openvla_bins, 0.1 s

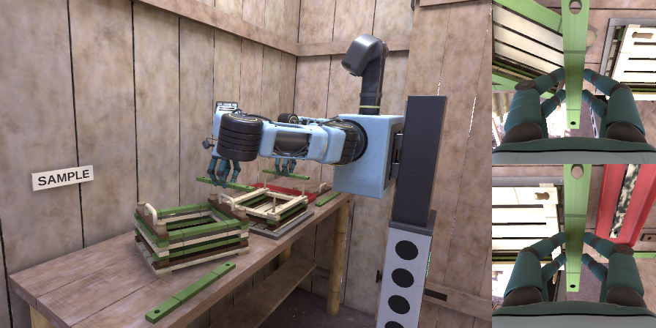R 169 36 1345, -3 98 19, 56 -14 82, 20, tips 19 -17 131, 19 19 131, -19 18 131, -19 -18 130. L -70 57 997, -5 98 18, 56 -12 82, 20, tips 18 18 130, 19 -18 130, -19 -18 131, -19 18 131. Base. Camera 437, 4 -98 -19

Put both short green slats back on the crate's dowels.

126 130 120 128 128 128 13 128 128 128 128 128 128 128 128 128 128 128 128 140 127 141 128 128 128 12 128 128 128 128 128 128 128 128 128 128 128 128 128 128 128
